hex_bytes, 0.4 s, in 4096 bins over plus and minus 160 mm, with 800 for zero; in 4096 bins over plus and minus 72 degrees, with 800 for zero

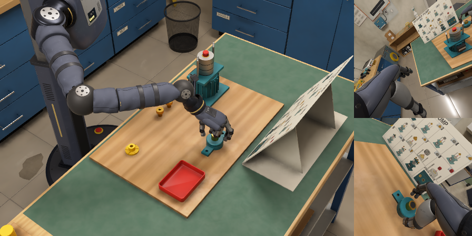R 92 1202 1142, 0 100 0, 98 0 -21, 63, tips 15 7 125, 24 86 126, 6 85 126, -10 42 56, -22 42 51. L 13 930 1802, 0 100 0, -89 0 45, 96, tips 15 12 123, 21 -106 124, 4 -106 125, -13 -107 122, -28 -104 102. Base. Camera 1261, -2 70 71, 100 3 0

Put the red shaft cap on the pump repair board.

9D977A4278008008008737FF8B28018007677FF8007437FF8017EF86B80C7E3869800800800800800800000800800800800800800800800800800800800800800800800800800
